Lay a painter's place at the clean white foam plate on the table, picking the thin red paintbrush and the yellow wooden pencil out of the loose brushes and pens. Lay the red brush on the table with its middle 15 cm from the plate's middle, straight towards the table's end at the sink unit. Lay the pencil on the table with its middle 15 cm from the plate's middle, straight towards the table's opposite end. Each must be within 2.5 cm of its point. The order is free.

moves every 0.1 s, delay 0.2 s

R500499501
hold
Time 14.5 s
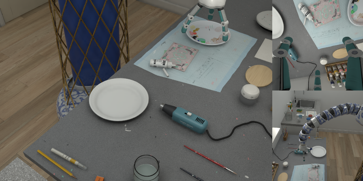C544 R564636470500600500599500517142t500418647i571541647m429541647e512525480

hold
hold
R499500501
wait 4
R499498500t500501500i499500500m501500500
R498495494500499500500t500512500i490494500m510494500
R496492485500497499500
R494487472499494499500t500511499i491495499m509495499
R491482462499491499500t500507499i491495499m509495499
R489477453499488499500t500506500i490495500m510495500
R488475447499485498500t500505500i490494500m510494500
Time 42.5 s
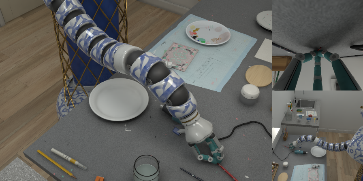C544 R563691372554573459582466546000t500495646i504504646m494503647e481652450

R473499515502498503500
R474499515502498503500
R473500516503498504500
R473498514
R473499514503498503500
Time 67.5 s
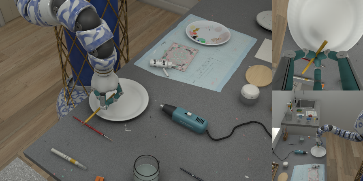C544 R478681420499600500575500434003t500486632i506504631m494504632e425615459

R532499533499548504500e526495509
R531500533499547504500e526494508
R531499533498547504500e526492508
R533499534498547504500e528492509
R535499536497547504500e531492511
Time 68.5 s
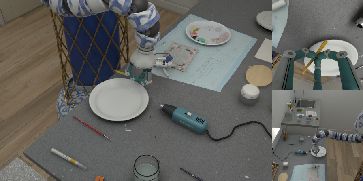C544 R507681451489599502451497413003t500486632i506504631m494504632e451612469

R516530518e516510516
R507529509e508507510
R502522503e502504505
R501513501e500501502
hold
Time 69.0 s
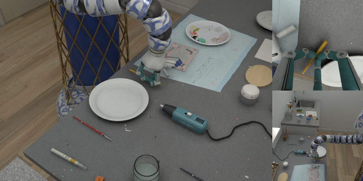C544 R516693460488599503442495419003t500486632i506504631m494504632e462616477

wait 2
R500499501
hold
Ri498498499m503498498
Rt500499500i503501500m498501499
Rt500496500i508504501m492504500
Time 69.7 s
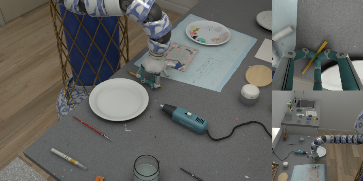C544 R516695460488599502442495418003t500486632i506504631m494504632e462616478

Rt500495501i510505501m490505500
Rm491505501
hold
Rm498501500
hold
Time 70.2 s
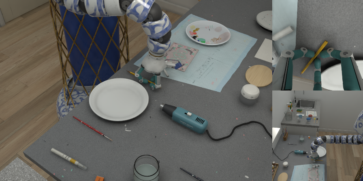C544 R516695460488599502442495418019t500482633i515508632m485508632e462616478

R500496501
R500490501e499490497
R500479501e497482493
R500467500e496478490
R501457501e497474488
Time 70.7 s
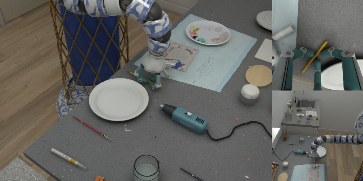C544 R516694460488599503442495418022t500481633i516509633m484509632e462615477

R500451500
R500453501
R500462501
R500475500
R499487501
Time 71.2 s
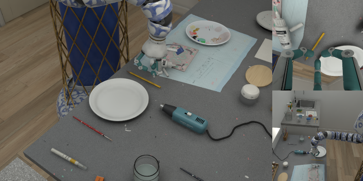C544 R516676460489599502442495418022t500481633i517509633m484509632e460604473

hold
hold
hold
hold
hold
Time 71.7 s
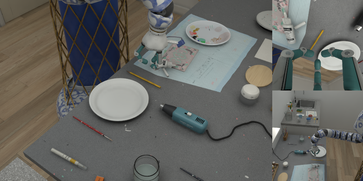C544 R516670460488599502442495419022t500481633i517509633m484509632e460601471

hold
hold
hold
hold
hold
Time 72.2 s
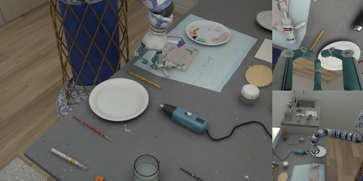C544 R516670460488599502442495418022t500481633i517509633m484509632e460601471

hold
hold
hold
hold
hold
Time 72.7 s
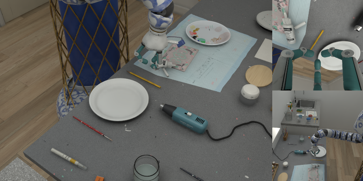C544 R516670460488599502442495418022t500481633i517509633m484509632e460601471

done
